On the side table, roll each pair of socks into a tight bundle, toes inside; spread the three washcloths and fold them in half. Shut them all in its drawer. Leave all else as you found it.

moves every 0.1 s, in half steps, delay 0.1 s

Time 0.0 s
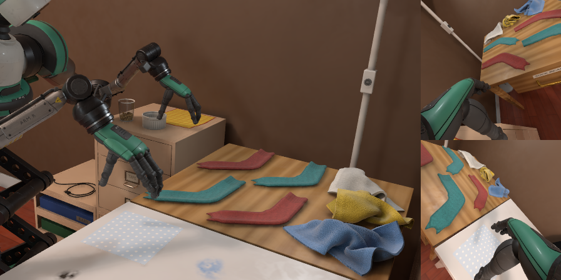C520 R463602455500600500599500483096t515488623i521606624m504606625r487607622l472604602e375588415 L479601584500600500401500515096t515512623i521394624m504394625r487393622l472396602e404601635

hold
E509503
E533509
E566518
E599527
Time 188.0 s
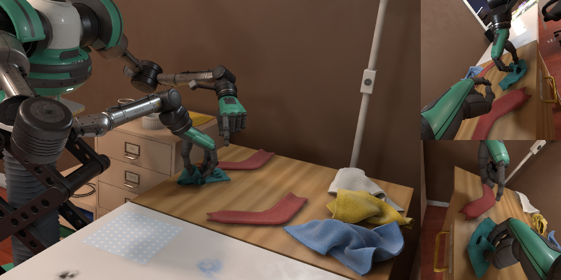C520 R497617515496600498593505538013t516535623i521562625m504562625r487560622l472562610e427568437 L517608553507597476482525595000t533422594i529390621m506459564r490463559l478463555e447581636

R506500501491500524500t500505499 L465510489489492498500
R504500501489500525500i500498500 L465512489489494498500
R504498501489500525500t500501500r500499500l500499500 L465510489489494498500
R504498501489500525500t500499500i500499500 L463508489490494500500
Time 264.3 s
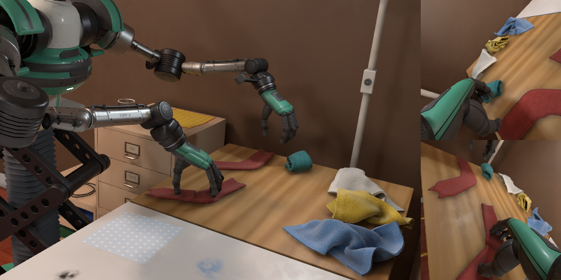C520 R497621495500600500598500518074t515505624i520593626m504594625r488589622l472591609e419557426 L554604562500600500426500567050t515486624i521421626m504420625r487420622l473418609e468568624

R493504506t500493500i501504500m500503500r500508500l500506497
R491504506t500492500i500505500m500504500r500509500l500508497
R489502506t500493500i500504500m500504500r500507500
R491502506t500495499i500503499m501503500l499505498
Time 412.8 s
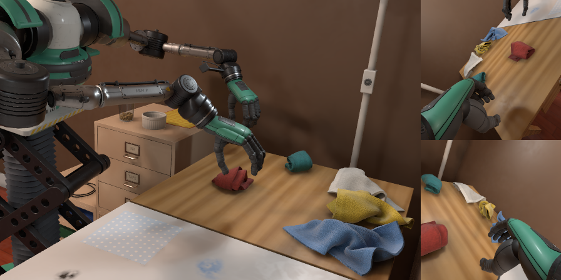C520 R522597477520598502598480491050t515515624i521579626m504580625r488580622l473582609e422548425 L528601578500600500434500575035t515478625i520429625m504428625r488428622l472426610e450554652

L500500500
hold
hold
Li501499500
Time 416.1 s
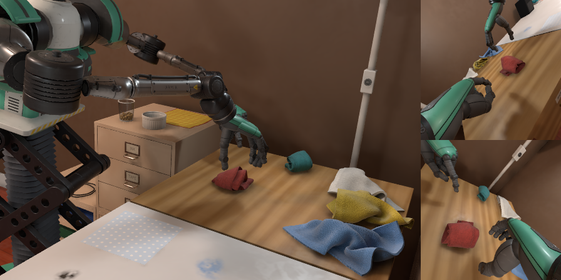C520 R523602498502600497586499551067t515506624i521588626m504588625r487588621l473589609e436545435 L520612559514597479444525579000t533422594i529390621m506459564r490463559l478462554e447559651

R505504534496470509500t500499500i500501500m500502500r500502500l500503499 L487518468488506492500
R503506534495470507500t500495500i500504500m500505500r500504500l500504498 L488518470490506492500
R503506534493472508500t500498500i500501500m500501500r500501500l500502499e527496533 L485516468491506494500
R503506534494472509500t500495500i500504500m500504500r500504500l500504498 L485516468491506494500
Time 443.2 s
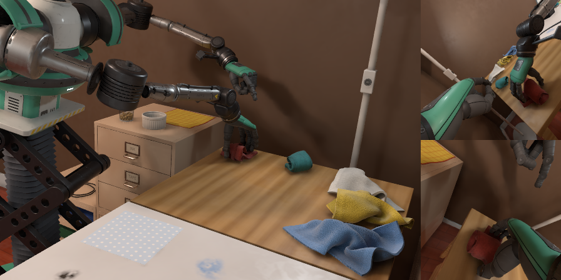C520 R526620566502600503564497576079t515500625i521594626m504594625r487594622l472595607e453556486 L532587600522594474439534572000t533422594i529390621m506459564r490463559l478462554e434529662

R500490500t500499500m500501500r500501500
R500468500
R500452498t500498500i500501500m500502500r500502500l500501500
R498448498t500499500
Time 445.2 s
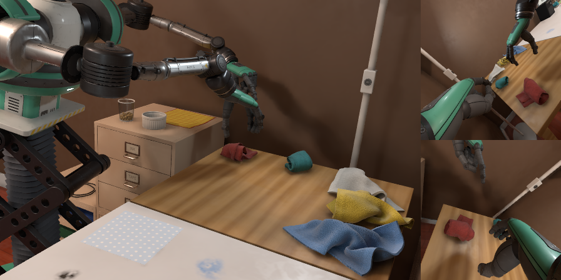C520 R525595540507600504586492551067t515506625i521589626m504587625r487588622l472589609e451543457 L532587600522594474439534572000t533422594i529390621m506459564r490463559l478462554e434529662

R503488434500524498500t500499500i500501500m500499500e482490461
R506498429500526498500t500505500i500498500m500498500r500498500e480492461
R505504427500526498500t500501500e478498462
R505504425499526496500t500502500i500499500m500499500r500498500l500499500e476502464
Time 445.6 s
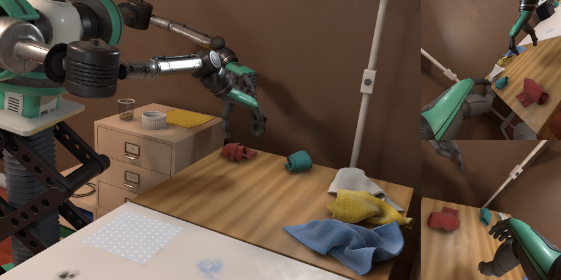C520 R526592523510599503594490532060t515510625i521586626m504584625r487584622l472586609e445541446 L532587600522594474439534572000t533422594i529390621m506459564r490463559l478462554e434529662

R505502425499528496500t500509500i500495500m500496500e477502466
R507502427501528496500t500500499i500501500m500499500l500499500e477502470
R507502427499526496500t500505500i500497500m500498500
R507502427499526496500t500498500m500501500r500499500l500499500
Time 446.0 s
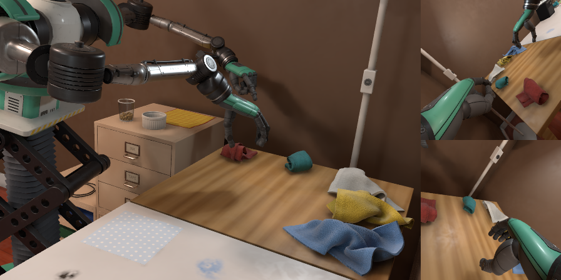C520 R527593507513599500598487512054t515514624i521583626m504581625r487583622l472585609e440542439 L532587600522594474439534572000t533422594i529390621m506459564r490463559l478462554e434529662

R505502427499528496500t500499500m501500500
R507502427499528496500m500499500r500499500l500499500
R507502427499526496500t500499500m500499500e481498479
R507502427499526496500r500498500l500499500e482498481
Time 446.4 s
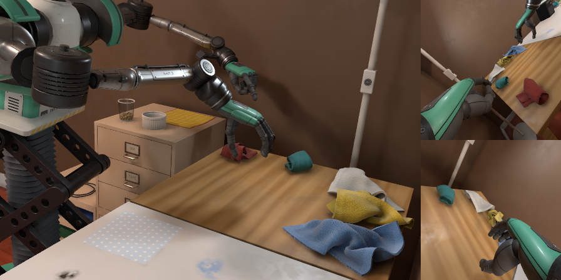C520 R529593491516599497598484492053t515513624i521581626m504581625r487582622l472583609e435543434 L532587600522594474439534572000t533422594i529390621m506459564r490463559l478462554e434529662

R507502425499528494500t500501500i500499500e482500483
R507502427501528496500i500498500m500499500l500499500
R505504427501528496500t500505500
R506502431499526496500t500501500i500499500
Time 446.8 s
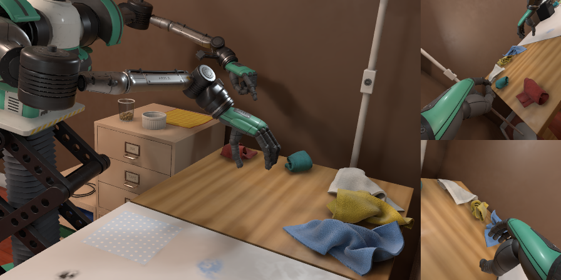C520 R530594475518598494594481472052t515513624i521580626m504580625r487580622l472582609e432543431 L532587600522594474439534572000t533422594i529390621m506459564r490463559l478462554e434529662

R504500458
R501498485500504498500
hold
hold
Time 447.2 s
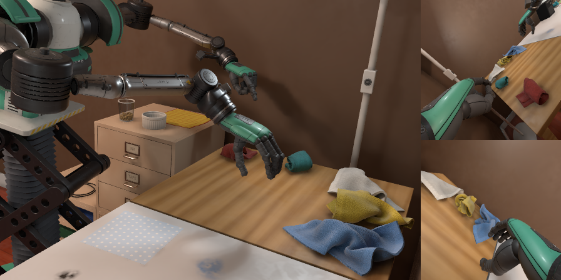C520 R531594467519598492591479464050t515515624i521579626m504580625r487580622l472582609e430544430 L532587600522594474439534572000t533422594i529390621m506459564r490463559l478462554e434529662

hold
Lt500507508i499501501m500501504
Lt497528524i496502502m500501522r500505510l501503505
Lt490565531i494503502m499474552r499491545l501502527
Lt488572521i494507503m499441554r497453561l498479550
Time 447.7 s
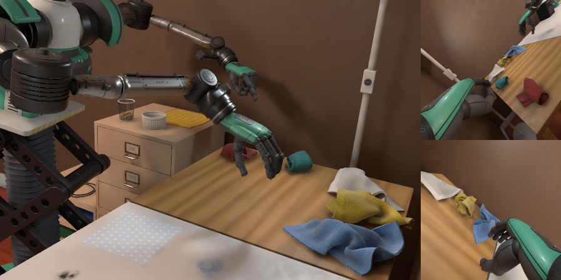C520 R531594468520598492591479464050t515514624i521579626m504580625r487580622l472582609e430544430 L532587600522594474439534572000t532438611i526391622m506462579r490466566l479464558e434529662

R500500500 Lt486560506i496504502m499443535r497429547l491442544
Lt490533497r499440517l493432518
Lt494516497i499499500m500483500r500471500l497455497
Lt498507498m500489499r500490498l501484495
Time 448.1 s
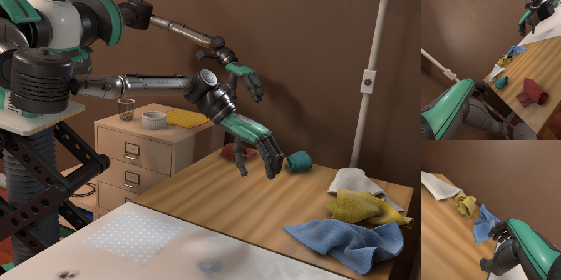C520 R531594468520598492591479464050t515514624i521579626m504580625r487580622l472582609e430544430 L532587600522594474439534572091t517506625i521395624m504404626r487403623l472414609e434529662

hold
Ll500498499 B503500500
B510500500
B519500500
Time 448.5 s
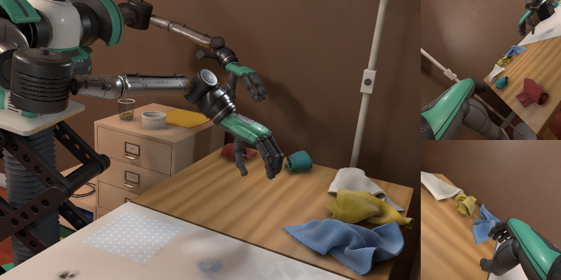C520 R532594468520598492591479464050t515514624i521579626m504580625r487580622l472582609e432544429 L533586600522594474440534572096t515513623i521395624m504394625r487393622l472397603e436529661

Ll500499499 B526500500
B527500500
B523500500
B514500500
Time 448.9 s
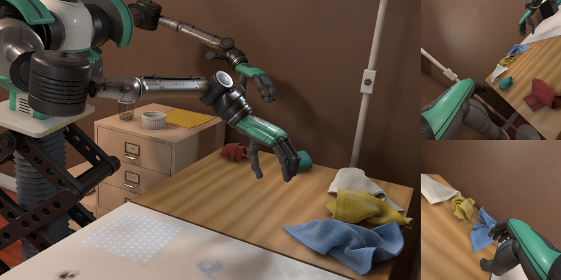C520 R541595465519598492591479464050t515514624i521579626m504580625r487580622l472582609e440544427 L542587597522594474439534572096t515513623i521395624m504394625r487393621l473398603e444529659

hold
hold
hold
hold
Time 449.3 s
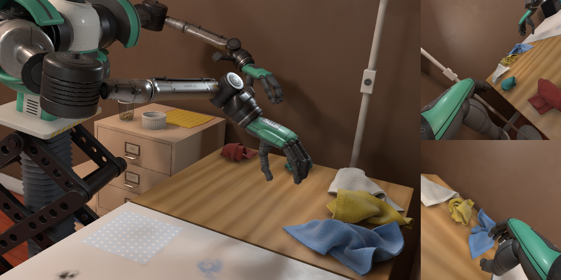C520 R544594464520598492591479464050t515514624i521579626m504580625r487580622l472582609e444544426 L546587596522594474439534572096t515513623i521395624m504394625r487393621l473399604e447529658

hold
hold
hold
hold
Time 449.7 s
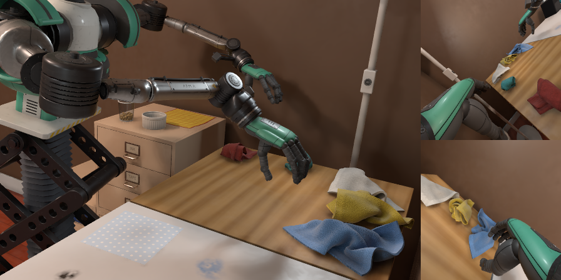C520 R544594464519598492591479464050t515514624i521579626m504580625r487580622l472582609e444544426 L546587596522594474439534572096t515513623i521395624m504394625r487393621l473399604e447529658

R498504502e498522500 L498504500
R501520504e495582505 L500520500e502516500
R503540504500500502500e493636514 L502536498500500502500e504532499
R502546500500500502500e492652522 L504542497e506536499
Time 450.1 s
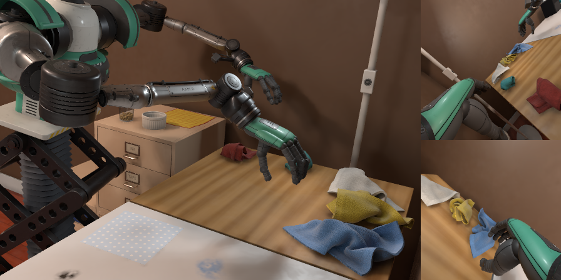C520 R544597465519598492591479464050t515514624i521579626m504580625r487580622l472582609e443559428 L545590597522594474439534572096t515513623i521395624m504394625r487393621l473399604e448533658

R502534500e492640530 L502534500e502530500
R500512500499500496500e492614539 L498516502500500498500e496520501
R498494498e493572536 L498496500
Re496528519
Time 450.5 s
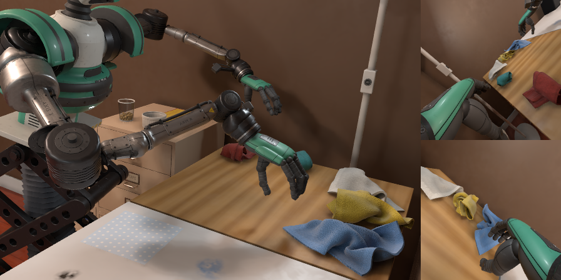C520 R545604464519598493591479464050t515514624i521579626m504580625r487580622l472582609e441583435 L546596596522594474439534572096t515513623i521395624m504394625r487393621l473399604e448537658

hold
hold
L500502500
R505506497500500502500t500502500i500499500r500498500l500498500
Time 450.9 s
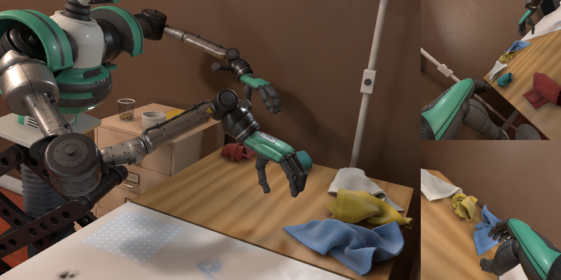C520 R544603464520598492591479464050t515514624i521579626m504580625r487580622l472582609e441584436 L546595596522594474439534572096t515513623i521395624m504394625r487393621l473399604e448537658

R516516488501500506500t501508499i500495499m500498499
R525526483504500509500t500504500i500496500m500496500r500496500l500496500
R528530480504502511500t500505500i500497500m500498500
R528528480504502509500t500499500l500499500
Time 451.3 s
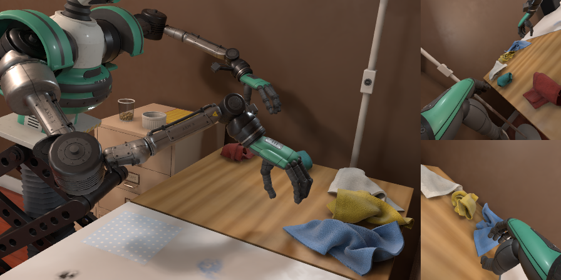C520 R548607462515599494592484463042t515520624i521576625m504577625r487577622l472579609e444583438 L545595596522594474439534572096t515513623i521395624m504394625r487393621l473399604e448537658

R528526480504500509500i500499500r500497500l500497500
R526528480504500509500t500505500i500496500m500498500r500496500l500496500
R526530480504500509500t500500501i500498500m500499500r500498499l500499500
R523526483504500507500t500502500i500497500m500495500r500498500l500498500
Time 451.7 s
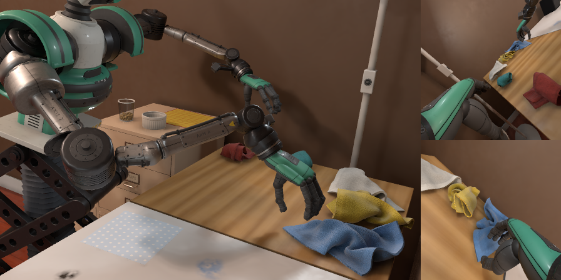C520 R554614457507600497592493462038t515522624i521573626m504576625r487573622l472575609e449582441 L545596596522594474439534572096t515513623i521395624m504394625r487393621l473399604e448537658

R512524491t500503500i500497500m500499500r500499500
R504522497500500502500t501512498i500493499m500497500r500495500l500494500
R498522500t499500500i500499500m499500500r500499500l500499500
R498518500t499497500i500502500m500498500
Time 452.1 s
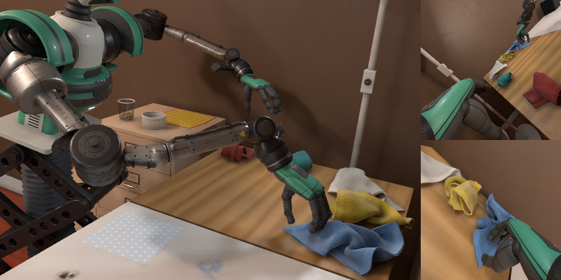C520 R556619456503600499593497462028t516528624i521568625m504573625r487570622l472572609e450582443 L545596596522594474439534572096t515513623i521395624m504394625r487393621l473399604e448537658

R500512500r500502500
R500508500
R498508500m500499500
R498508500i500501500
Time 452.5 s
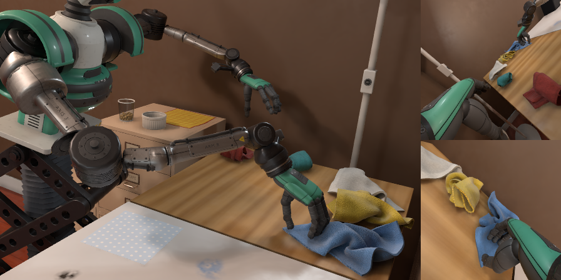C520 R556621456504600499593496463033t515523624i521570625m504572625r487572622l472573609e449583443 L545596596522594474439534572096t515513623i521395624m504394625r487393621l473399604e448537658

R498506500500500502500t501498501
R500506500
Rt501497501
hold
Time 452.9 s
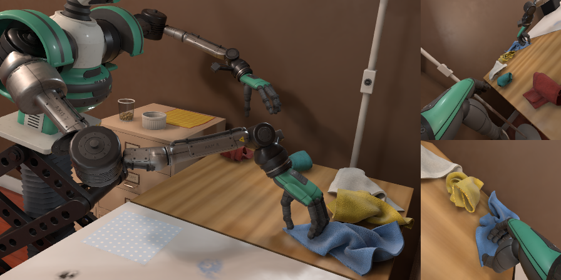C520 R556621456503600499593497463032t514524624i521571625m504571625r487572622l472573609e450582444 L545596596522594474439534572096t515513623i521395624m504394625r487393621l473399604e448537658

Rt501500500i500499500m500499500r500498500l500498500
Rt501505499i500498500r500494500l500495500
Rt502513497i500494499m500497499
Rt502520495i500491498m500495499
Ri500491498m500495499l500498500
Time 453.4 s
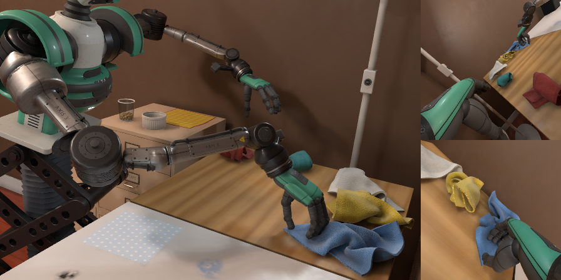C520 R556622456503600499593497463022t516531623i521567625m504569624r487566622l472569609e450583444 L545596596522594474439534572096t515513623i521395624m504394625r487393621l473399604e448537658

Rt501511496i500493498m500495499r500498500l500497500
Rt500506498i500495499m500496499r500497500l500496500
Rt500504499i500496499m500496499r500496500
Rt500503500i500497500m500497500l500497500
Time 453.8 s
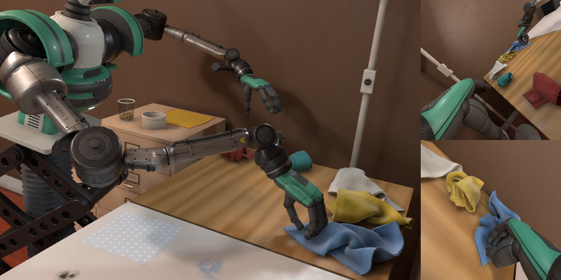C520 R556622456503600499593497463001t517545618i521559623m504564623r487564622l472566609e450583444 L545596596522594474439534572096t515513623i521395624m504394625r487393621l473399604e448537658

Rt500503500i500497500r500497500
R498502500t498485506i500505503m500501503r500501500l500501500
Rt499491504i500504502m500503502r500498500l500498500
Rt500500501i500499500m500500501r500498500l500497500
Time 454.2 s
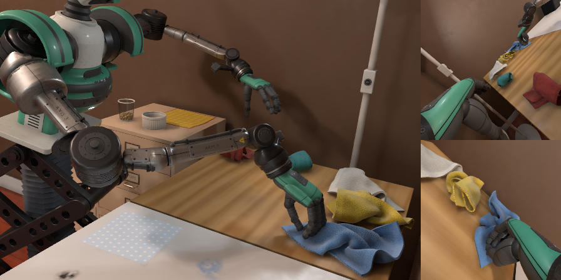C520 R556622456503600499593497463007t515539623i521559624m504562625r487562622l472564609e450583444 L545595596522594474439534572096t515513623i521395624m504394625r487393621l473399604e448537658

Rt501508498i500497499m500498500r500496500
Rt501508498
Rt501506498i500497499m500498499l501498500
Rt501510496i500494498m500497499r500499500
